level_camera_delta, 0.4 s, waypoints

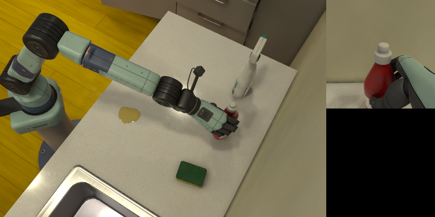R 212 944 429, 59 77 25, 61 -23 -76, 45, tips 15 17 124, 20 77 126, 4 76 126, -13 72 122, -28 72 109. Camera 1100, 0 90 44, 100 0 0

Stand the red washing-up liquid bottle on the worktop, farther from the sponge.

R482498662499542501485t502524495i500486498m500493499r500496499l500500500
